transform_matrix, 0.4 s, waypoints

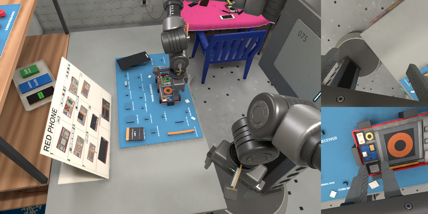R 406 -272 57, 1 0 -100, -8 -100 0, 22. L 402 189 245, 0 0 -100, 59 -81 0, 110. Base. Camera 623 349 836, -14 -58 -80, -97 23 0
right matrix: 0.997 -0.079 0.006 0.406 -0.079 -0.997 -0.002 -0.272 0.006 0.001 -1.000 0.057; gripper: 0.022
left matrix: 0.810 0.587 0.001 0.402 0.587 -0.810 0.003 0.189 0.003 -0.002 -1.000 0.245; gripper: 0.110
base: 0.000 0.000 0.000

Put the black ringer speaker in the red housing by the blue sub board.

right matrix: 0.997 -0.079 0.004 0.403 -0.079 -0.997 -0.001 -0.272 0.004 0.000 -1.000 0.057; gripper: 0.015
